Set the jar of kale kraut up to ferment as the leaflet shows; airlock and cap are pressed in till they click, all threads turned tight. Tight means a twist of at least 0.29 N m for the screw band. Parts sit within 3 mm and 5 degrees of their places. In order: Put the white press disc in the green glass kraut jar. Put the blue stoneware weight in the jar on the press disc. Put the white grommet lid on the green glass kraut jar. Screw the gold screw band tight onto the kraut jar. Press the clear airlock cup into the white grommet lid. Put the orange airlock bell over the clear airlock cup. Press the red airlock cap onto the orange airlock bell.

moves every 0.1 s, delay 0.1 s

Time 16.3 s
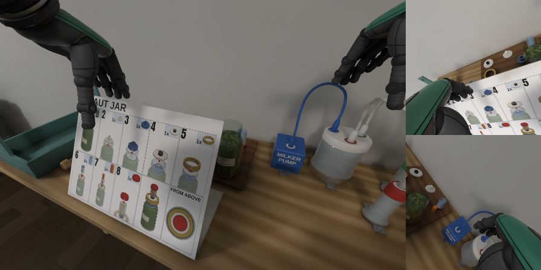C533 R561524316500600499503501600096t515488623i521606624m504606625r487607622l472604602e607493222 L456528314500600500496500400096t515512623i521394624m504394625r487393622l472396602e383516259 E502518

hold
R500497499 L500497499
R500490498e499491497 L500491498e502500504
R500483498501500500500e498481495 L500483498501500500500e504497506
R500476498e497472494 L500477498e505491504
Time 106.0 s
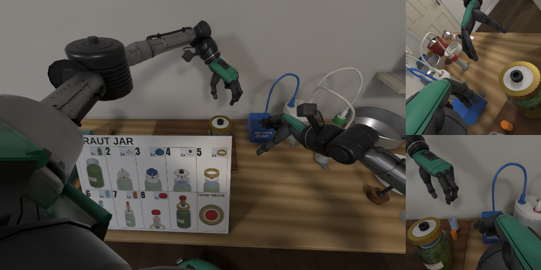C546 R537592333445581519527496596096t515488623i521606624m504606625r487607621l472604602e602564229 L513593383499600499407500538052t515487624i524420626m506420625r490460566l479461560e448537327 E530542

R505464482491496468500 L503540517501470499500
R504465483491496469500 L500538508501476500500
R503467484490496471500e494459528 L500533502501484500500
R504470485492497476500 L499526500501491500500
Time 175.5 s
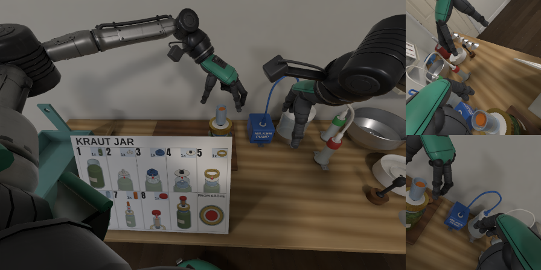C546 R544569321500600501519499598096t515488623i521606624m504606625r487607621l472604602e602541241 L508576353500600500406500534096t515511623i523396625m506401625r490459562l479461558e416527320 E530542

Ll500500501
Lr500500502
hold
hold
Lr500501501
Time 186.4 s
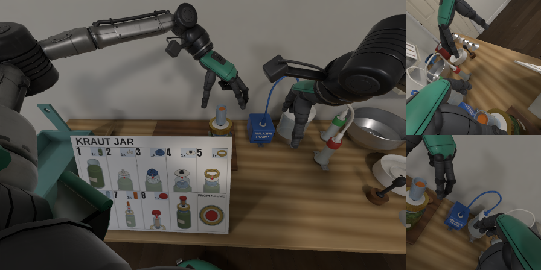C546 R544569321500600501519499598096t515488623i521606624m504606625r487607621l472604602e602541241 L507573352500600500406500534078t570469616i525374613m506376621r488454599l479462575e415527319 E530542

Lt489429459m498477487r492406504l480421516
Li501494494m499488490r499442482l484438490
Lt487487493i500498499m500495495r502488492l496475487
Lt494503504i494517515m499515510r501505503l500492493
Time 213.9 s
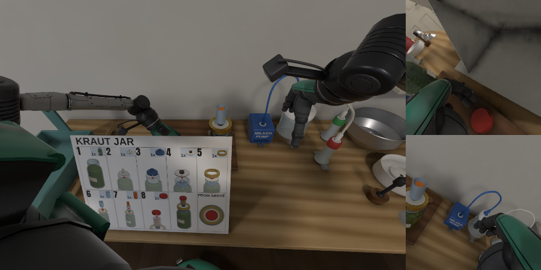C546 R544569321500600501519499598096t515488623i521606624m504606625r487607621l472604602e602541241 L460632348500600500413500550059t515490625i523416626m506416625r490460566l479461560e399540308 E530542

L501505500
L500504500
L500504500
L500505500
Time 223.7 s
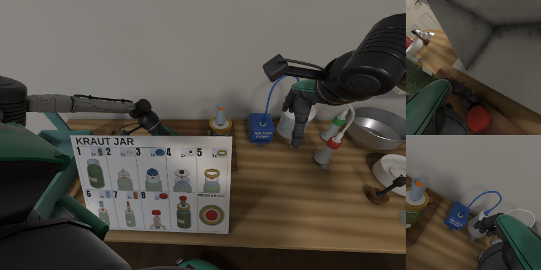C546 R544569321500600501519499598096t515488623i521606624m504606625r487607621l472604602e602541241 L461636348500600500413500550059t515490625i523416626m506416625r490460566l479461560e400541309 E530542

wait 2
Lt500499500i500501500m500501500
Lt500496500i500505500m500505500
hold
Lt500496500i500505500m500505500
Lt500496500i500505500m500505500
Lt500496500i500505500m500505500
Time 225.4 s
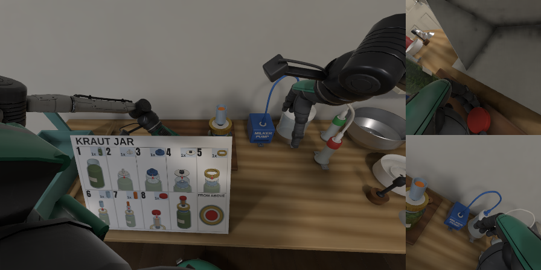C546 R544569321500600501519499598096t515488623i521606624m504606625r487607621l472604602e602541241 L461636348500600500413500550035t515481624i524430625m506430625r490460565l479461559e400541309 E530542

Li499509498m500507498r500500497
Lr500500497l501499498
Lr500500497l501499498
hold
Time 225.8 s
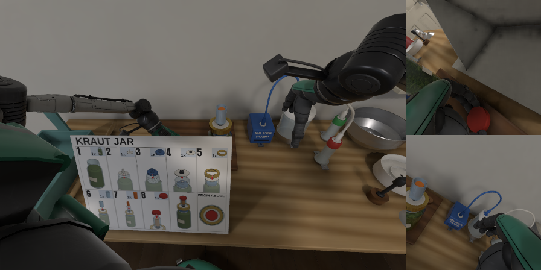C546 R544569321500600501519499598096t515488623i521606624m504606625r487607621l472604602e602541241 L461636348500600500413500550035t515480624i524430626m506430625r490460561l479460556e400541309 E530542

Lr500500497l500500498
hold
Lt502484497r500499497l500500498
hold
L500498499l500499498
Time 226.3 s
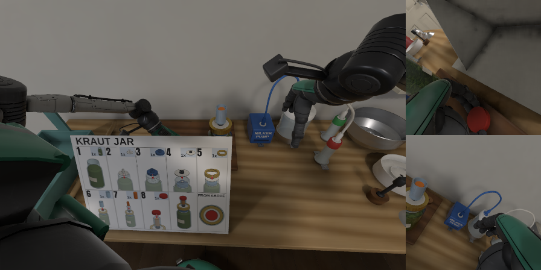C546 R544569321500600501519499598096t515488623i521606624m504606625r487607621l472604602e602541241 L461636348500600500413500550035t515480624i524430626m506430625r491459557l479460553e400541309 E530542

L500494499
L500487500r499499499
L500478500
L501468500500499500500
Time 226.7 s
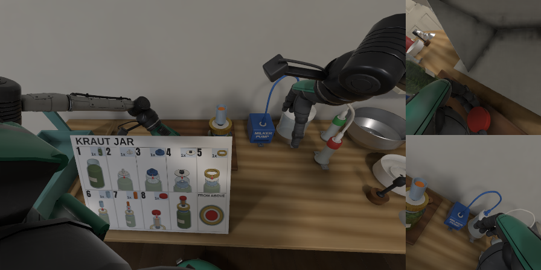C546 R544569321500600501519499598096t515488623i521606624m504606625r487607621l472604602e602541241 L461630348500600500413500550035t515480624i524430626m506430625r490458556l478459551e398539307 E530542

L500459500500498500500r500498499
L501452500500497500500t501482497i499510498
L501447499500497500500t501481496m499508498
L502445500499497500500t502479495i499512497m499509497
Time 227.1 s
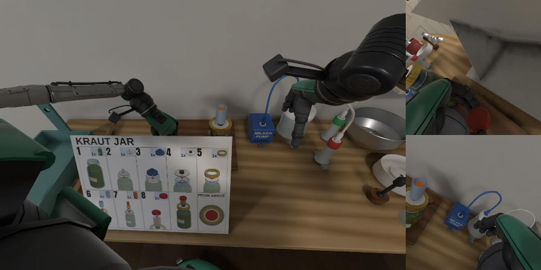C546 R544569321500600501519499598096t515488623i521606624m504606625r487607621l472604602e602541241 L461611348500600501412500547034t515480625i524430626m506430625r490457556l478459551e392536301 E530542

L504444500499496500500t502477494i498513497m500510497
L510445501499496500500
L519448502500497500500
L529454503500497500500
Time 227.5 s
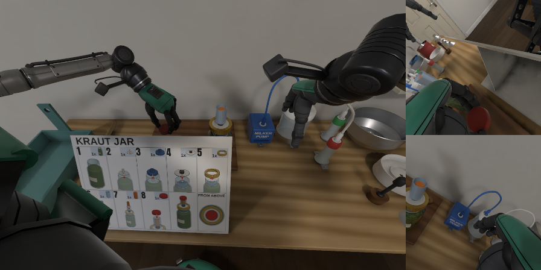C546 R544569321500600501519499598096t515488623i521606624m504606625r487607621l472604602e602541241 L465588348500600501409500542034t515479624i524430626m507430625r490457556l478459551e390533299 E530542

L539462504499497500500
L547470505499497500500e522489524
L552477505500497500500e527487526
L553482505501497500500e529487525
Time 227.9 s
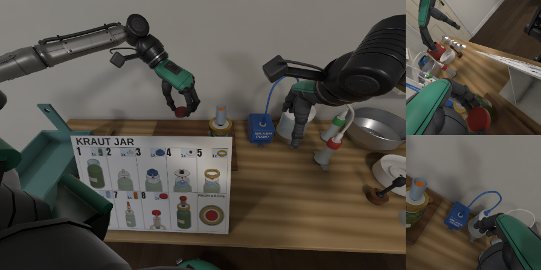C546 R544569321500600501519499598096t515488623i521606624m504606625r487607621l472604602e602541241 L480576350500600500408500539034t515479624i524430626m507430625r490457556l478459551e396531306 E530542

L552487504500497500500e532489524
L548488505500497499500
L541491504
L530497503
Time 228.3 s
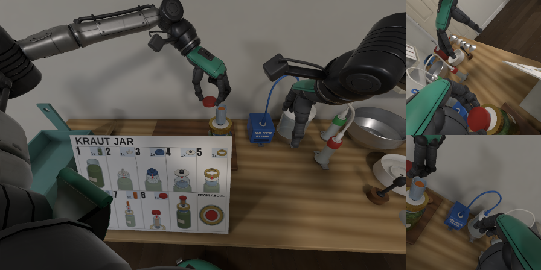C546 R544569321500600501519499598096t515488623i521606624m504606625r487607621l472604602e602541241 L501570351500600500406500535034t515479624i524430626m507431625r490457556l478459551e409526316 E530542

L517504501501500500500
L507507501
L501505500
hold
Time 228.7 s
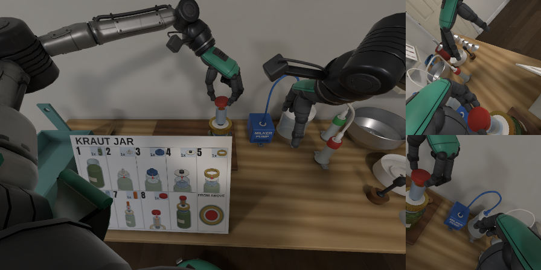C546 R544569321500600501519499598096t515488623i521606624m504606625r487607621l472604602e602541241 L508571352499600500406499535034t515479624i524430626m507431625r490457556l478459551e416525319 E530542

hold
hold
hold
hold
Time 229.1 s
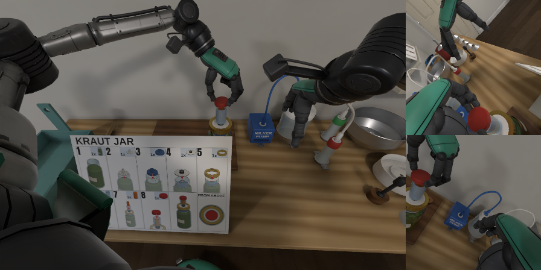C546 R544569321500600501519499598096t515488623i521606624m504606625r487607621l472604602e602541241 L508572352500600500406499535033t515479624i524430626m507431625r490457556l478459551e416525319 E530542

hold
hold
hold
hold
hold
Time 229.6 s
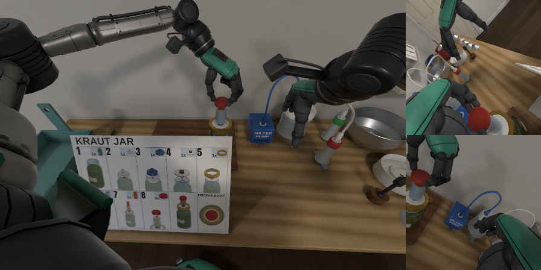C546 R544569321500600501519499598096t515488623i521606624m504606625r487607621l472604602e602541241 L508572352500600500406499535033t515479624i524430626m507431625r490457556l478459551e416525319 E530542

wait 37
L500501500
L501503501
L501504501
L500504501
L500504501
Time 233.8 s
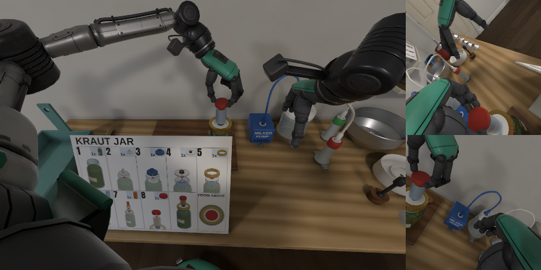C546 R544569321500600501519499598096t515488623i521606624m504606625r487607621l472604602e602541241 L508573352499600500406499535033t515479624i524430626m507431625r490457556l478459551e416526320 E530542

L500504501
L500505501
L500505500
L500505500
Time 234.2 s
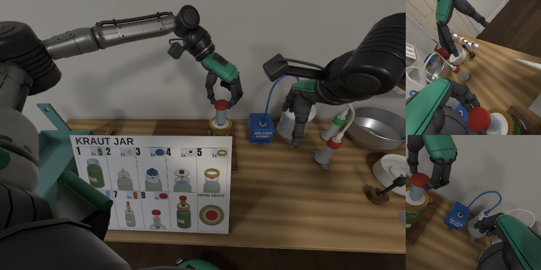C546 R544569321500600501519499598096t515488623i521606624m504606625r487607621l472604602e602541241 L508575353500600500406499535033t515479624i524430626m507431625r490457556l478459551e416527320 E530542

L500505500
L500505500
L500504499
L500504500
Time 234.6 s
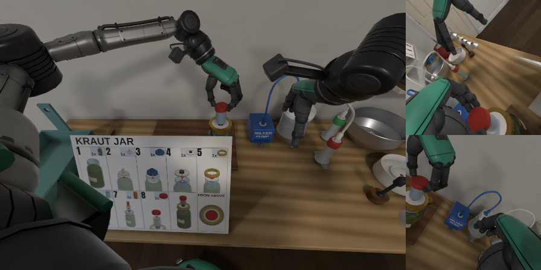C546 R544569321500600501519499598096t515488623i521606624m504606625r487607621l472604602e602541241 L508577353500600500406500535033t515479624i524430626m507431625r490457556l478459551e416527320 E530542

L500500500
hold
hold
hold
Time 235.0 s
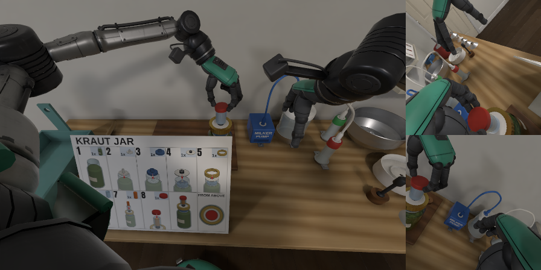C546 R544569321500600501519499598096t515488623i521606624m504606625r487607621l472604602e602541241 L508577353500600500406499535033t515479624i524430626m507431625r490457556l478459551e416527320 E530542

hold
hold
hold
L500500500
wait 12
Lt503478494m499510496
hold
hold
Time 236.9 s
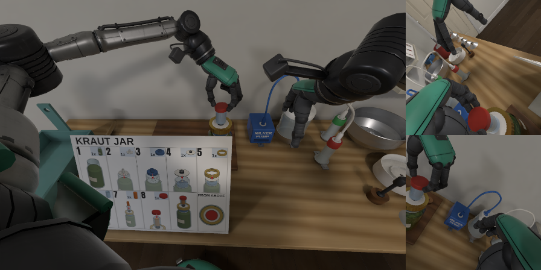C546 R544569321500600501519499598096t515488623i521606624m504606625r487607621l472604602e602541241 L508577353500600500406499535033t515479624i524430626m506431625r490457556l478459551e416527320 E530542

hold
hold
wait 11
Lt501478495m500509497
hold
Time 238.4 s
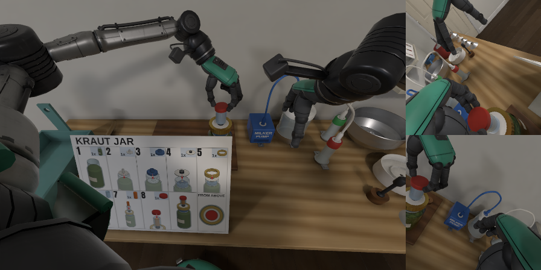C546 R544569321500600501519499598096t515488623i521606624m504606625r487607621l472604602e602541241 L508577353500600500406499535033t516479624i523430626m506431625r490457556l478459551e416527320 E530542

hold
hold
hold
hold
hold
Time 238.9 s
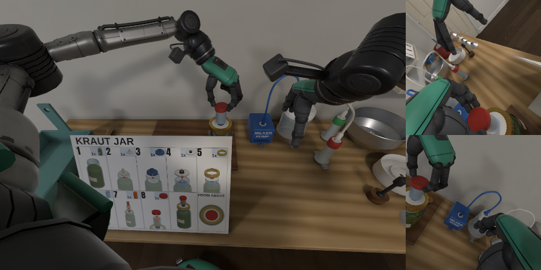C546 R544569321500600501519499598096t515488623i521606624m504606625r487607621l472604602e602541241 L508577353500600500406499535033t515479624i523430626m506431625r490457556l478459551e416527320 E530542

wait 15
Lt500478494
hold
hold
hold
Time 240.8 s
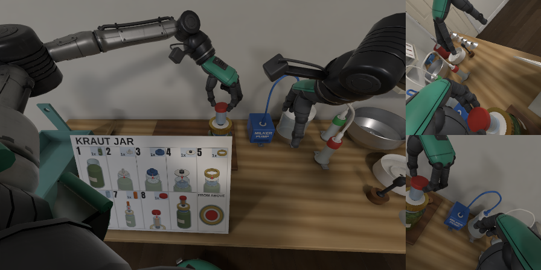C546 R544569321500600501519499598096t515488623i521606624m504606625r487607621l472604602e602541241 L508577353500600500406499535033t514479624i523431626m506431625r490457556l478459551e416527320 E530542

hold
hold
hold
hold
hold
Lt503478494i499513496
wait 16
Lt504478495
hold
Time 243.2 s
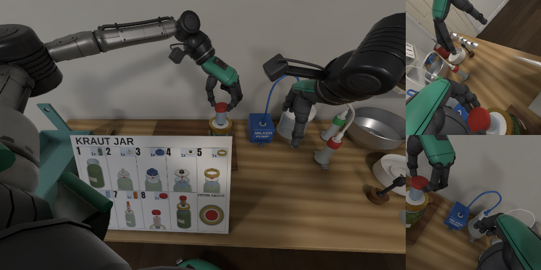C546 R544569321500600501519499598096t515488623i521606624m504606625r487607621l472604602e602541241 L508577353500600500406499535033t515479624i524431625m506431625r490457556l478459551e416527320 E530542

L500502500
L500505500
L500507500
L499508500
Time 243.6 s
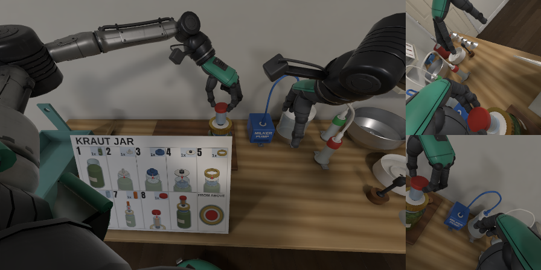C546 R544569321500600501519499598096t515488623i521606624m504606625r487607621l472604602e602541242 L508578353500600501406500535033t516480624i524431625m506431624r490457556l478459551e416528320 E530542

L499509500
L499510500
L499510500
hold
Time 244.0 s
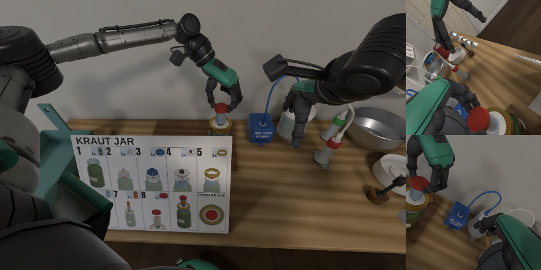C546 R544569321500600501519499598096t515488623i521606624m504606625r487607621l472604602e602541242 L508578353500600501406500535034t515480624i524431625m506431624r490457556l478459551e416528320 E530542

L499505500
L499502500
L499500500
L499498500
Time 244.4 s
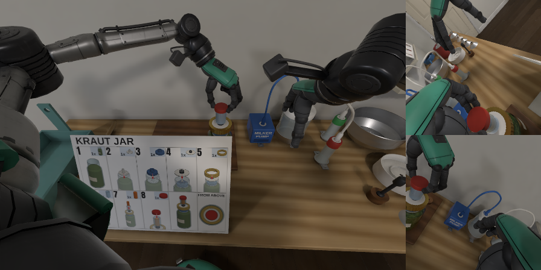C546 R544569321500600501519499598096t515488623i521606624m504606625r487607621l472604602e602541241 L508578353500600501406500535034t515480624i524431625m506431624r490457556l478459551e416528320 E530542

L499497500
hold
hold
hold
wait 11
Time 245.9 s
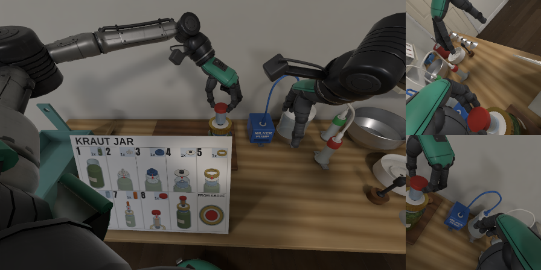C546 R544569321500600501519499598096t515488623i521606624m504606625r487607621l472604602e602541241 L508578353500600500406499535034t515480624i524430626m506430625r490457556l478459551e416528320 E530542

hold
Lt502476494i498513497m500508498
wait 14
Lt502477494m500510496
Lt501485497i498509498m500506498
Lt500496500i500502500m500502500
Lt500501500i500499500m500499500
Lt500501500i500499500m500498500
Lt500502500i500498500m500498500
Lt500502500i500498500m500498500
Lt500506500i500492500m500493500r500501502l500501502
Lt500509500i500489500m500489500r500504503l501503503
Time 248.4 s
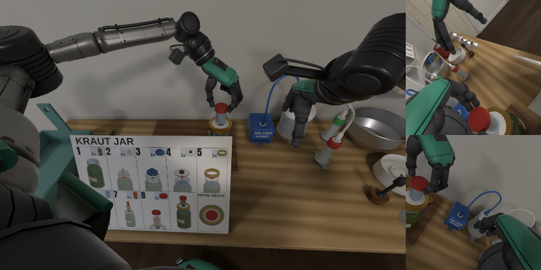C546 R544569321500600501519499598096t515488623i521606624m504606625r487607621l472604602e602541241 L508578353500600500406500535043t515484625i524425626m506426626r490457556l478459551e416528320 E530542

Lt500506500r500501505l500502505
Lr500501503l500501503
Lr500499505l500500502
Ll501500502
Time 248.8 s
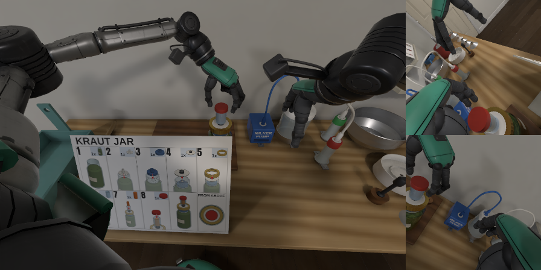C546 R544569321500600501519499598096t515488623i521606624m504606625r487607621l472604602e602541241 L508578353500600500406500535058t515490625i524416626m506417626r490459561l478461556e416528320 E530542

L500498500r500499503
L500493500r500500502l501500502
L500486500l500500502
L498478500
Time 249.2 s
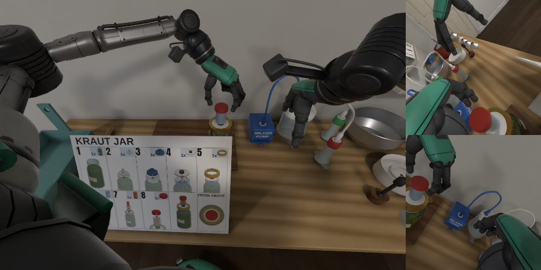C546 R544569321500600501519499598096t515488623i521606624m504606625r487607621l472604602e602541241 L508575353500600500406499535058t515490625i524416626m506417626r490459565l479461558e416527320 E530542

L491472501r500501501
L478470503
L468472504e482494490
L467477505e484495490
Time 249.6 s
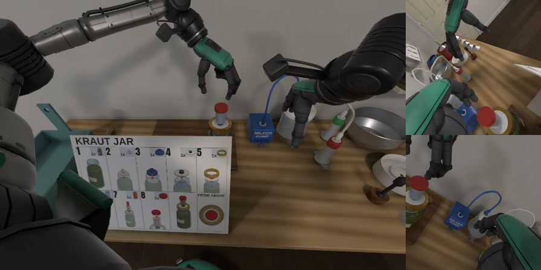C546 R544569321500600501519499598096t515488623i521606624m504606625r487607621l472604602e602541241 L502565354500600501406499535058t515490625i524416626m506417626r490460566l479461559e413525318 E530542

L473483504e488496491
L481489503
L488493502
hold
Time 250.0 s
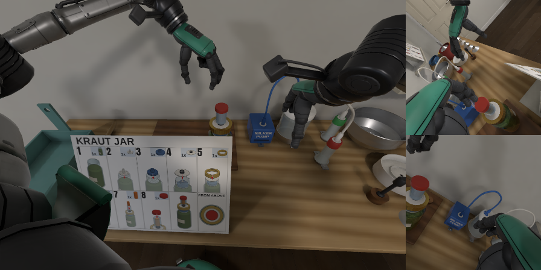C546 R544569321500600501519499598096t515488623i521606624m504606625r487607621l472604602e602541241 L491558356500600501406500535058t515490625i524416626m506417626r490460566l479461559e407524314 E530542

hold
hold
hold
L500499500
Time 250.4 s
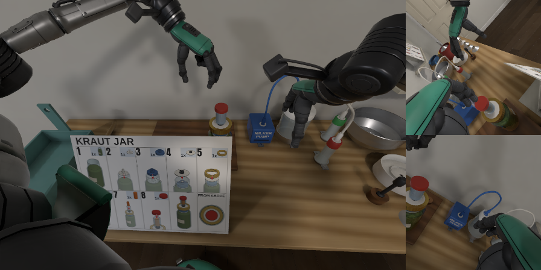C546 R544569321500600501519499598096t515488623i521606624m504606625r487607621l472604602e602541241 L491558356500600501406499535058t515490625i524416626m506417626r490460566l479461559e407524314 E530542

hold
hold
hold
hold
